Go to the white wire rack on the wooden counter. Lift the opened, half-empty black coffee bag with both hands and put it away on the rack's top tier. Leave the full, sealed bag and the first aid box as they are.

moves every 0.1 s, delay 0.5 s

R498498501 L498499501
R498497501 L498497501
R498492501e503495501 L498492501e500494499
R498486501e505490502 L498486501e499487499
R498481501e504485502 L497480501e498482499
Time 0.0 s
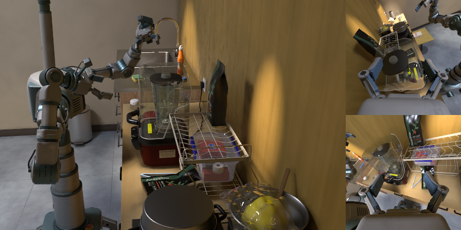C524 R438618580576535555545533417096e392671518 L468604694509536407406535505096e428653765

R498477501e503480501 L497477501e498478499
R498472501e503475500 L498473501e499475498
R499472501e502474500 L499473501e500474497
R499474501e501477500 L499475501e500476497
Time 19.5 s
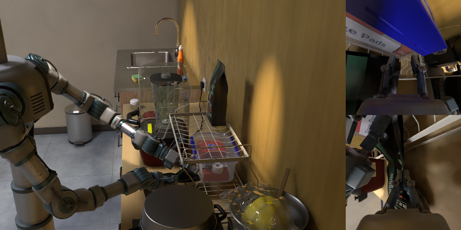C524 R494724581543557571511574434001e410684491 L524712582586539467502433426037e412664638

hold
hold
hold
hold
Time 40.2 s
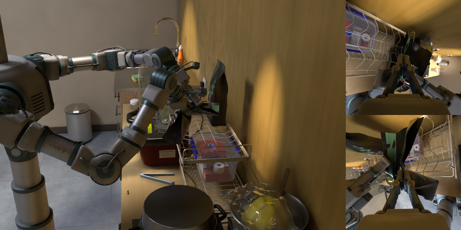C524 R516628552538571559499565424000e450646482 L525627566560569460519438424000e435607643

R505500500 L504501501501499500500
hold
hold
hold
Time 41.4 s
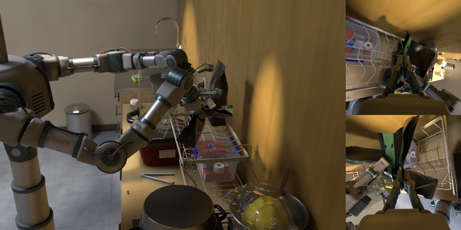C524 R527632553538575554496560420000e453639486 L536631566560572464521442421000e440607633

hold
R498498500
hold
hold
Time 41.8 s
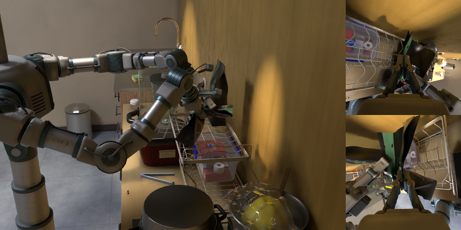C524 R527632553538575554496560420000e453639486 L536631566560572464521442421000e440607633

hold
hold
hold
hold
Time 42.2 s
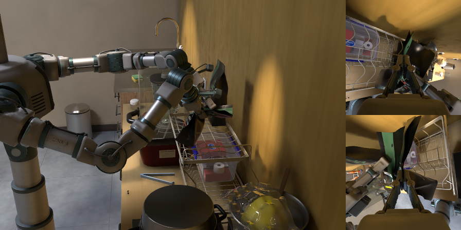C524 R527632553538575554496560420000e453639486 L536631566560572464521442421000e440607633

hold
hold
hold
hold
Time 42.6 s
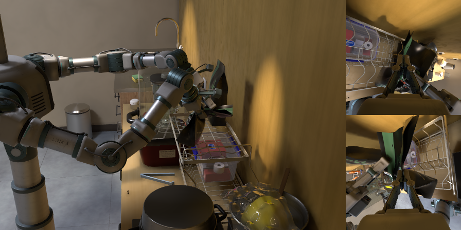C524 R527632553538575554496560420000e453639486 L536631566560572464521442421000e440607633

hold
hold
hold
hold
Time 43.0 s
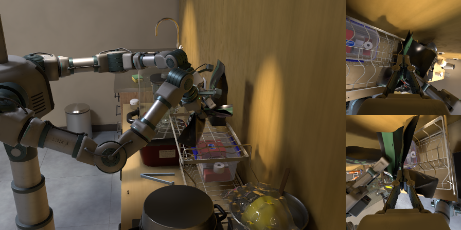C524 R527632553538575554496560420000e453639486 L536631566560572464521442421000e440607633

hold
hold
hold
hold
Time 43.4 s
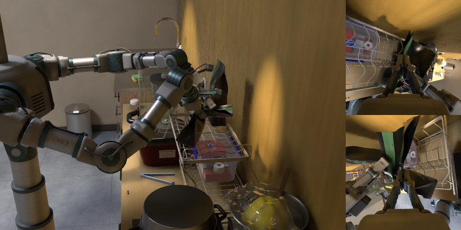C524 R527632553538575554496560420000e453639486 L536631566560572464521442421000e440607633

hold
hold
hold
hold
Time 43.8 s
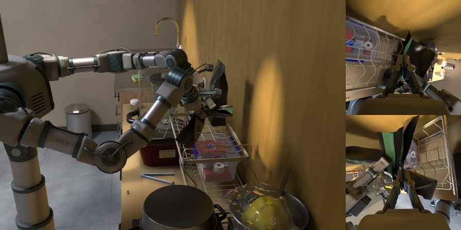C524 R527632553538575554496560420000e453639486 L536631566560572464521442421000e440607633

hold
hold
hold
hold
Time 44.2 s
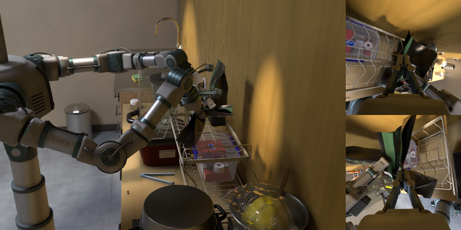C524 R527632553538575554496560420000e453639486 L536631566560572464521442421000e440607633

hold
hold
hold
hold
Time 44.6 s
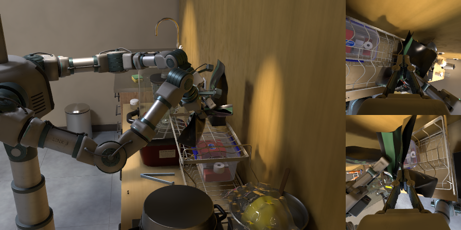C524 R527632553538575554496560420000e453639486 L536631566560572464521442421000e440607633

hold
hold
hold
hold
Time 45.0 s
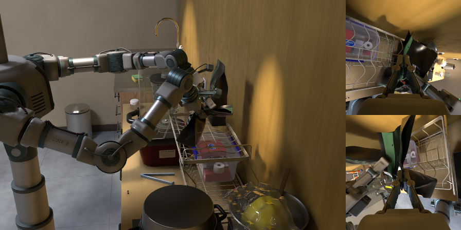C524 R527632553538575554496560420000e453639486 L536631566560572464521442421000e440607633

hold
hold
hold
hold
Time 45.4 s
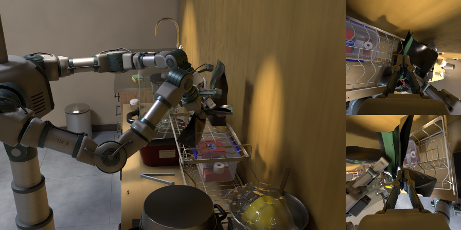C524 R527632553538575554496560420000e453639486 L536631566560572464521442421000e440607633

hold
hold
hold
hold
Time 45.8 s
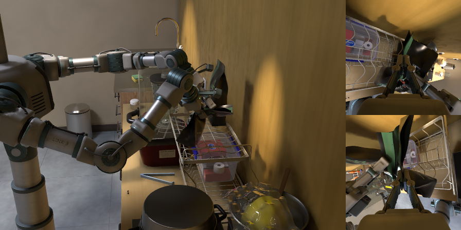C524 R527632553538575554496560420000e453639486 L536631566560572464521442421000e440607633

hold
hold
hold
R498503502 L498503503
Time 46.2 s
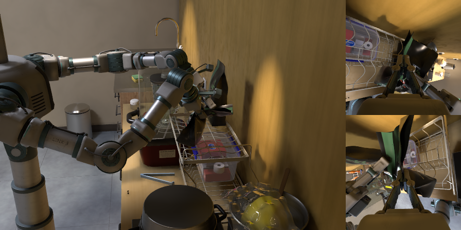C524 R527632553538575554496560420000e453639486 L536631566560572464521442421000e440607633

R499509505 L499508505
R500513507 L500512506
R502514507 L501514507500501500500
R503514506 L503515507
R504513505499501499500 L505514506501500499500
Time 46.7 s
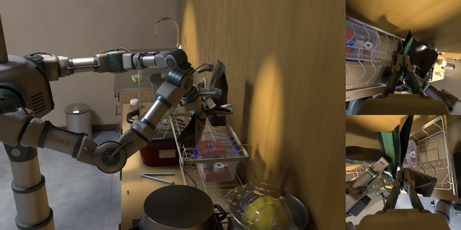C524 R527632553538575554496560420000e453639486 L536631567560572464521442421000e440607633

R507513503 L507514503
R509511502 L509514502501500499500
R511510501499500499500 L510512501501500498500
R511509499 L511511500501500498500
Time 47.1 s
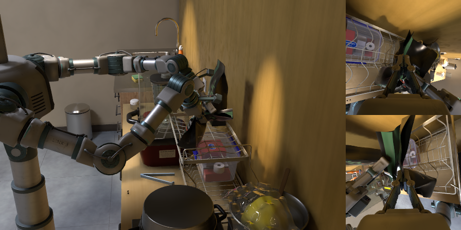C524 R528638557538575554496560420000e452641487 L537637569559572463521442421000e439610634

R511509499500501498500 L511511500501500497500
R510510499500501498500 L510511499502500497500
R509511498499501498500e500500508 L509513499502499497500
R509511498499501498500 L508514499501499497500
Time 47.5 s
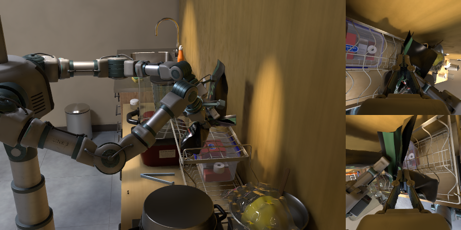C524 R532644558539575553496559420000e452642488 L542644571560571464520443420000e440613632

R508512500499501498500 L508514500501499496500
R507511500499501498500 L507513500502499496500
R505510499499501498500 L505510500501499497500
R503507499 L502507500501500498500
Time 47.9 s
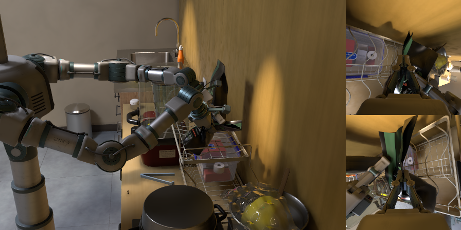C524 R537649558541575552496559419000e452641490 L547649571563570465518444419000e441616628

R501503500 L500503500501500498500
R499500500500500499500 L499500500
hold
hold
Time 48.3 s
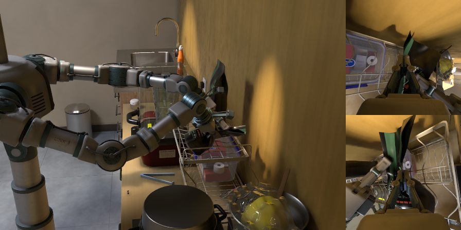C524 R542655558543575551497558418000e452641492 L551656571566567467516444418000e442619623

hold
hold
hold
R498496498499500499531 L496496501501500500531e503495497
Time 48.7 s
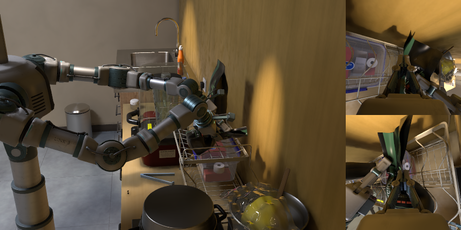C524 R543656558544574551497557418000e452642492 L552658571568566468515445418000e442621622

R497493495497499498500 L495493503503500500500
R495489492495499497500 L493488506505501500500
R494485491494498497500 L491484508507502500500
R491479489492498496500 L488478510509502500500
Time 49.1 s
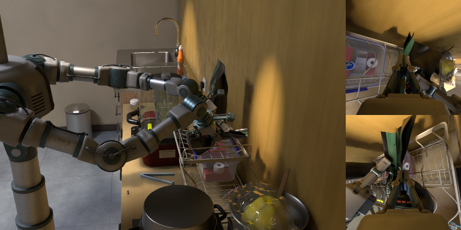C524 R543656558544574551497557418000e452642492 L552658571568566468515445418000e442621622

R488472487492498496500 L484473509509502500500
R482466488495498497500 L479467506
R476463490499498498500 L474464502
R469468493504497497500 L467468498497501499500
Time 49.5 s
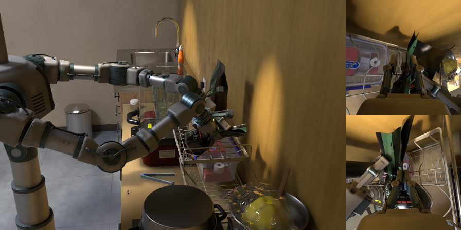C524 R542654556546575547500553415005e452642491 L551655573567568471514449415031e442618625

R464476494508496496500e491518485 L463476494493501498500
R464483495510495496500 L464484493490501498500
R466487495510495497500 L466488492489501499500
R470490495509496497500 L469491493490501499500
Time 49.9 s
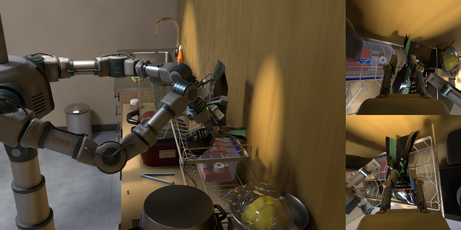C524 R536642550549577542505545411031e453640485 L544643576567570476513458410031e440611632

R474492497508496497500 L473491493492501498500e489504516
R477493497507496497500 L477493494493501499500
R480493497507497498500 L481494495494501499500
R485494498505497499500 L485495496495501499500
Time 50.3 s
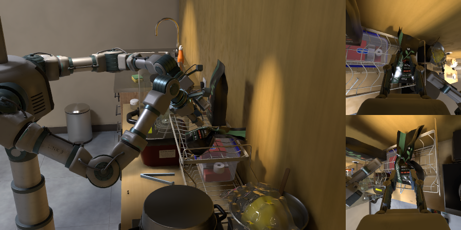C524 R521633547551568553513554417031e450646478 L529634574569565469510448415031e434609645

R489496499503498499500 L489496497496501500500
R494497499502499499500 L494497498498500500500
hold
L498499500
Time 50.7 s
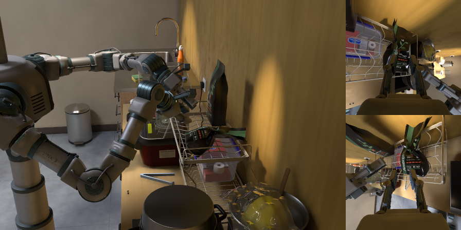C524 R510629545551559563520562424031e444654472 L518631572570560461508439421031e428611653

hold
R498499500
hold
hold
